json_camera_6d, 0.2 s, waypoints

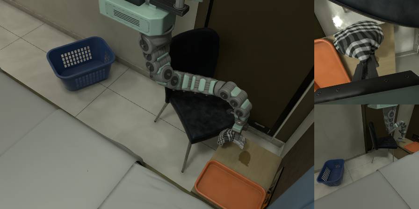R 481 197 1662, 9 69 71, 56 -63 54, 8. Base. Camera 1937, 5 -62 -78
{"arm": {"position": [0.481, 0.197, 1.662], "rotation": [-0.824, -0.352, 0.444, 0.560, -0.627, 0.542], "gripper": 0.008}, "base": [0.000, 0.000, 0.000]}

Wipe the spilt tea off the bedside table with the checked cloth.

{"arm": {"position": [0.479, 0.198, 1.661], "rotation": [-0.824, -0.352, 0.443, 0.559, -0.627, 0.542], "gripper": 0.004}, "base": [0.000, 0.021, 0.000]}
